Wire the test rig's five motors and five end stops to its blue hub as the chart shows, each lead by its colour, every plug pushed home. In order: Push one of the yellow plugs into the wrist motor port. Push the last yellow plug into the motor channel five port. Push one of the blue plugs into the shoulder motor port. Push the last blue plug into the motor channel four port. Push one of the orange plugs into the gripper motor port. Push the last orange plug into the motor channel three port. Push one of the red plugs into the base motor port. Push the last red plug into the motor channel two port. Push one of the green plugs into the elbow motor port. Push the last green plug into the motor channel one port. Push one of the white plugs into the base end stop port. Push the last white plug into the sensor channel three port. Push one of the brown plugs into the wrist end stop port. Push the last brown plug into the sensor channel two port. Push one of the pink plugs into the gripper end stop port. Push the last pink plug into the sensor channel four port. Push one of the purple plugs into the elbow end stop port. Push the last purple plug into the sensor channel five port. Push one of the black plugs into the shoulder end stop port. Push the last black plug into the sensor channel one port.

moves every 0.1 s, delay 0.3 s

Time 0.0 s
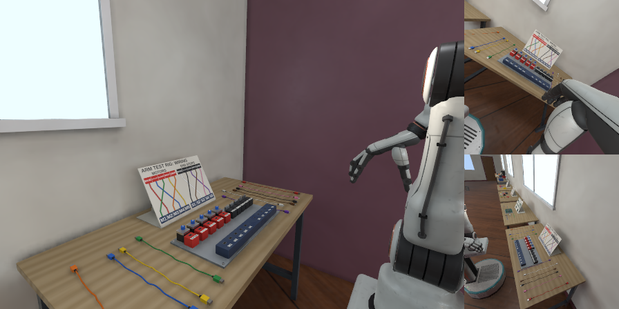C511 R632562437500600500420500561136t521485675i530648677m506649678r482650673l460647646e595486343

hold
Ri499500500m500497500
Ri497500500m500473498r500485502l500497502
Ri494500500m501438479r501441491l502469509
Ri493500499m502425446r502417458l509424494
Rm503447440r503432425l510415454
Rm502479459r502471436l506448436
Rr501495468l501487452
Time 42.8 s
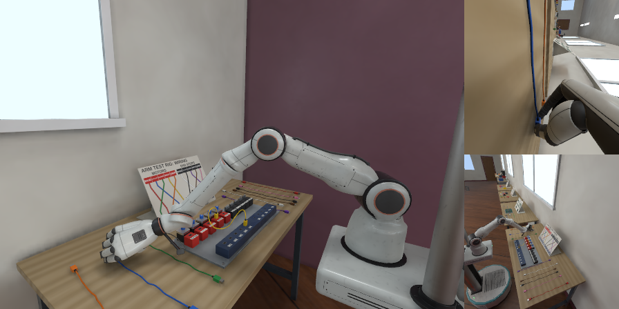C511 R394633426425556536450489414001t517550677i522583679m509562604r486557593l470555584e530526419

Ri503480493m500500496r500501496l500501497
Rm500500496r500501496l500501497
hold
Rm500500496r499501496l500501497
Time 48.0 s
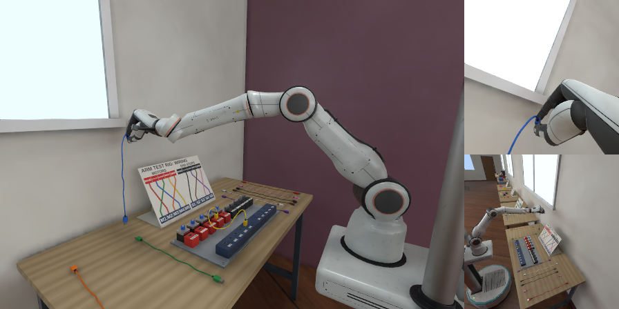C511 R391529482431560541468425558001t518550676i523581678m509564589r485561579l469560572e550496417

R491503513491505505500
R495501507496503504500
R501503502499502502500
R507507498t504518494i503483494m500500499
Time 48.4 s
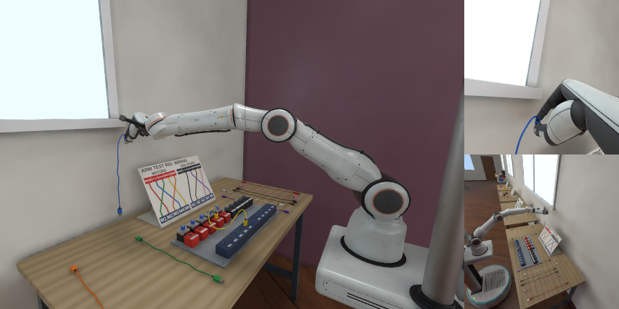C511 R384532491431562538484436575001t517550676i523581678m509564589r485561579l469560572e538511421

R514514495500501501500t503512497i502489497
R520523493499501500500
R528530491497503500500t504514496i502488496
R534533490495506500500t504517495i502485495
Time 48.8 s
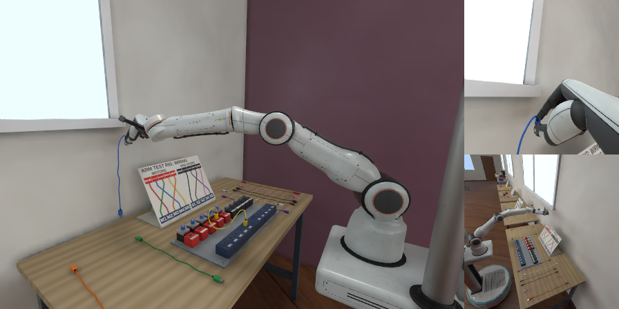C511 R384535492430561538489439578001t517550677i523581678m509564589r485561579l469560572e537514421

R541530488493509500500t504519494i502483494m500500501
R547526486491511500500t504521493i503481493
R553522483489513501500t505524492i504478492
R559523482487516500500t505526491i504476491
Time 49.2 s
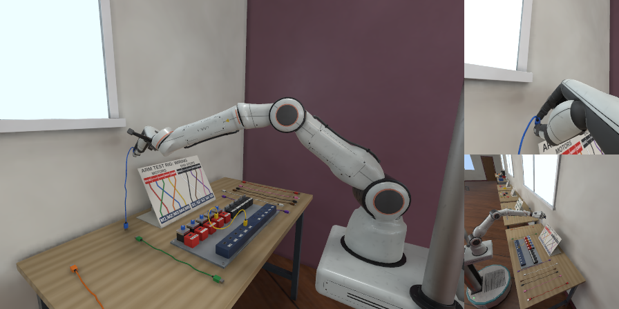C511 R396548487431562539494442582001t517550677i523581679m509564588r485561579l469560572e543504418

R563529480484518500500
R566537479482520500500t506525491
R566545479482522500500
R564550480482522499500
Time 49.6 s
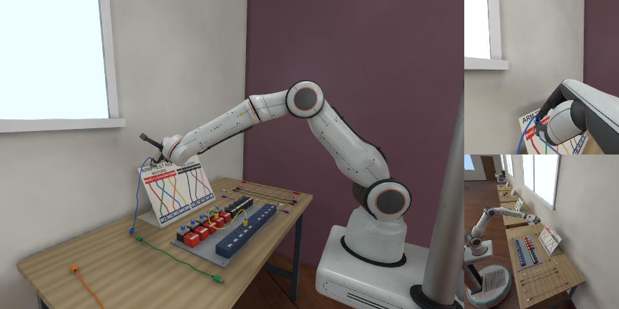C511 R420558478437565541514457589000t516551676i523581679m509564589r485561579l469560572e552493412

R557551483484520499500
R550550485485517499500
R542549488487515499500
R535547489489513499500
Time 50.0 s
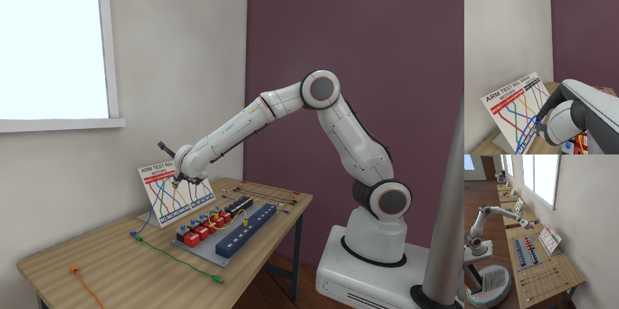C511 R447578468446573541542481589000t516551676i523581679m509564589r485561579l469560572e560487407

R528545491491510499500
R523544493493507499500
R517535496495505499500
R511523497
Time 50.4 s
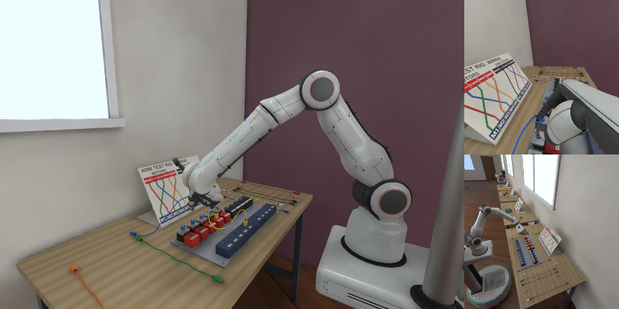C511 R464599462452579539559496580000t516551676i522581679m509564589r485561579l469560572e559488405

R508513498
R505506499t506518495i503482494m500500499
R502502500t505511497i502489496
hold
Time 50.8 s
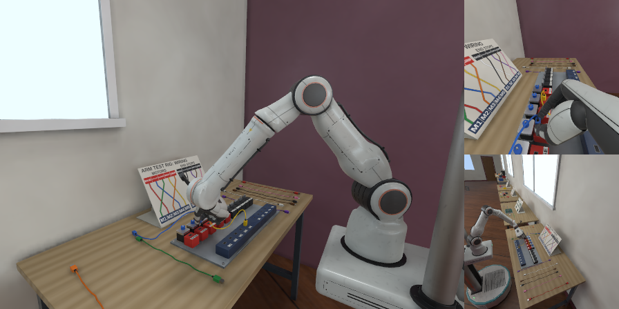C511 R470613460455581538564500577000t516551676i522581679m509564589r485561579l469560572e554491405

hold
Rt504513496
hold
R502500502499500500500
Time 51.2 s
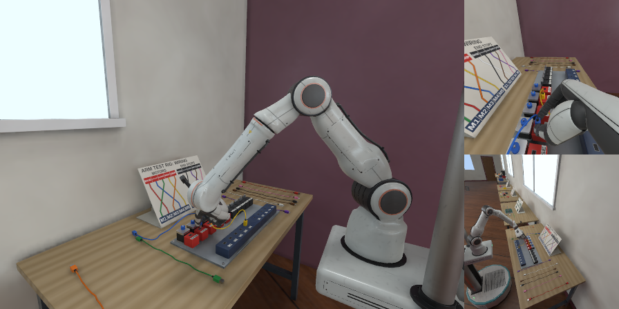C511 R470614460455581537564500577001t518550677i523581679m509564588r485561579l469560572e554492405

R502501502
R501502502
R501503501
R501503500
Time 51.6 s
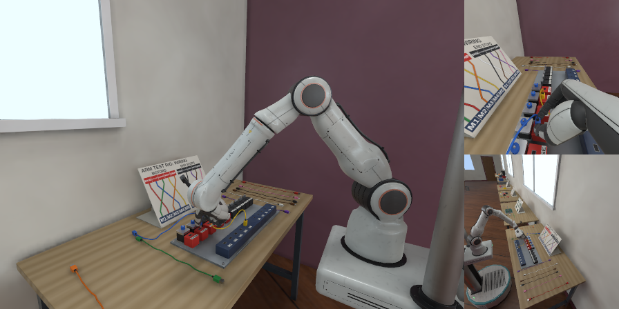C511 R471615460455581537564501577001t518550676i523582678m509564588r485561579l469560572e554492405

R502503500
hold
Rt503515496i502486496m500500501
R501501500t503518495i502484495
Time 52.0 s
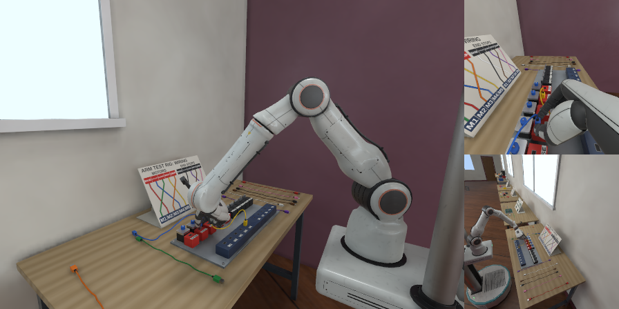C511 R470616460455581537564501577001t518550676i523582678m509564588r485561579l469560572e553492406

Rt503520494i503482494
Rt506524492i504476491
R501503501t506531488i505469486
R500505501i505469486
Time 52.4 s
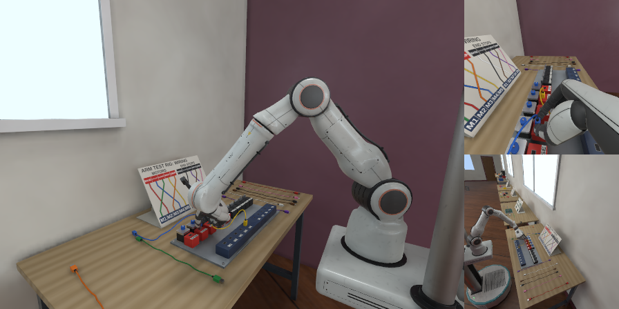C511 R471616460455581537564501577001t518550676i523581679m510564589r485561579l469560572e553492406

Rt506532488
hold
hold
hold
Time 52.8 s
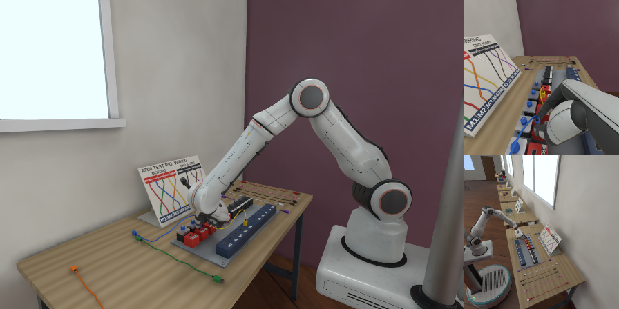C511 R470616460455581537564501577001t517550676i523579678m510564589r485561579l469560572e552493406

hold
R502499501
R502494501
R503494501
R504496500t507526491i504476490m500500499
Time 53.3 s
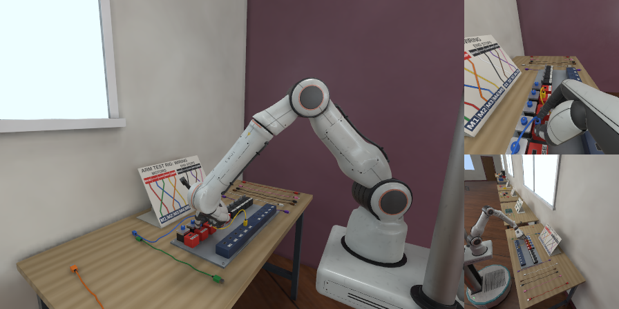C511 R470616460455581537564501577001t516550676i523579678m510564589r485561579l469560572e552493406

R503502500t507519494i503483494m500500498r500501499l500500499
R502505500t506516496i502486496m500500499
R501504500l501500500
Ri503485495
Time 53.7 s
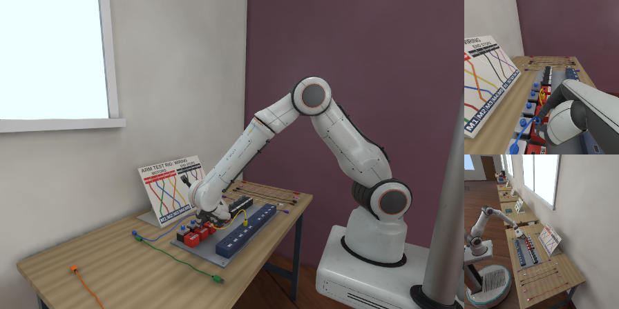C511 R471615460455581537564501577001t516550676i523580678m510564589r485561579l469560572e554492406

Rt505519494i503482493m500500501r500499501l501500501
Rt505522493i504479492
Rt505526491i503477490
Rt506530489i505472488
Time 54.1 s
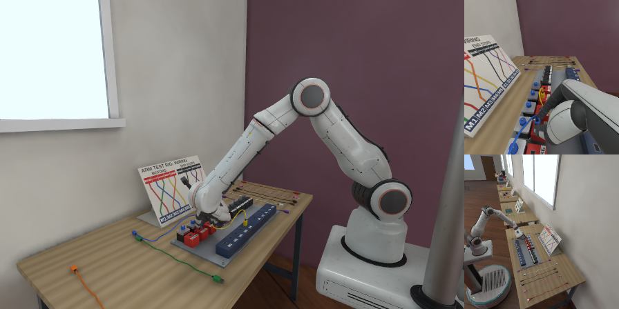C511 R471616460455581537564501577001t518549677i523580679m510564588r485562578l468560571e553492406

R502497500t506533487i505470486
R501495500
R499495500t507530489i505473488
R498498499t507521493i501479492m500500499r500501499
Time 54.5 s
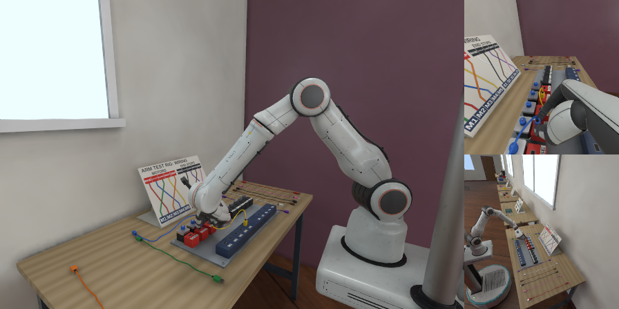C511 R471616460455581537564501577001t517550677i523580678m510564589r486561579l468560572e553492406

R499502499t507514496i500486495l500500499
R500505500
R501504501500500500500l501500500
Rt505517495i503483494m499500501l501500501
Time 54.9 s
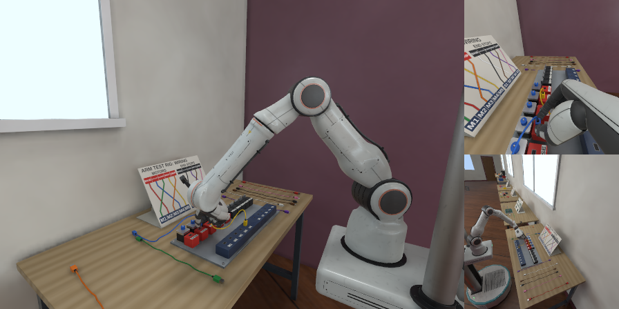C511 R470615460455582537564501577001t516550676i523580678m510564588r486562579l468560572e553492405

Rr500499500
Rt505520494i503480493
Rt506525492i504476491
Rt506528490i504473489
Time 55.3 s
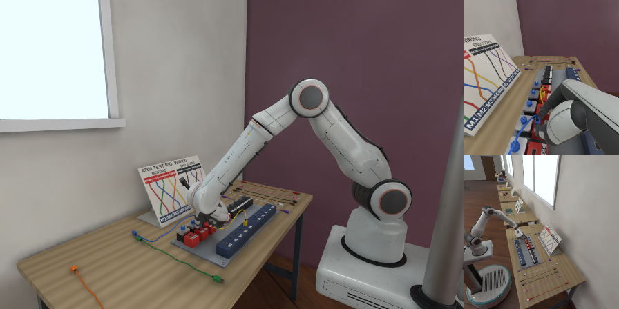C511 R470617460455582537564500577001t518550677i523581678m509564588r486562579l468560571e552493405

R502501501t506531489i504470487
R502502501t506527490i504473489
R502503501t507530489i505471487
R501504502t506532488i502469486
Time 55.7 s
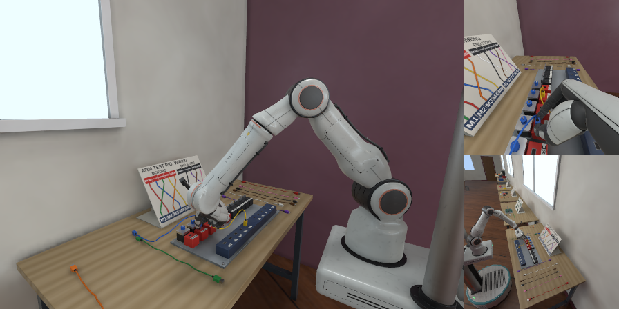C511 R470617460455582537564500577001t517550676i523580678m509564589r486561579l468560572e552493405

R501506501i506469486
R501506501
R501506501
R501507501
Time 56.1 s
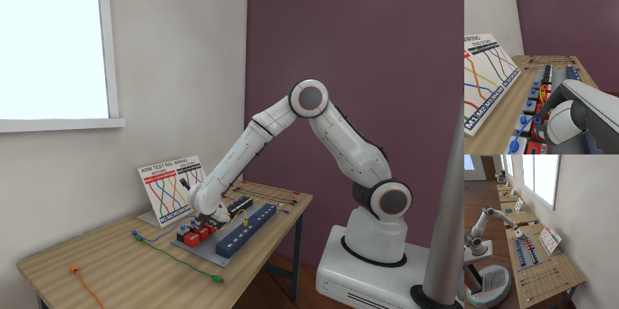C511 R470617460455581537564501577001t517550676i523580678m509564589r486561579l468560572e552493406

R501508501
R501509501
R500510501
hold
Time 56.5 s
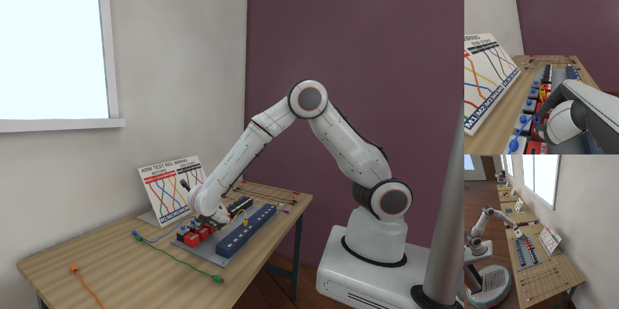C511 R470618460455581537564501577001t519550677i525580678m509564589r486561579l468560572e551494406

hold
R500509502
R500511502
R500512502
hold
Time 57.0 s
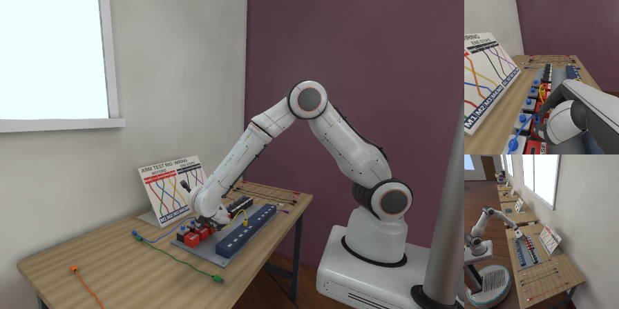C511 R470619460455581537564501577000t519551676i525580679m509564589r486561579l468560572e551494406

R500512502
hold
hold
R500507502t502516495i501484494
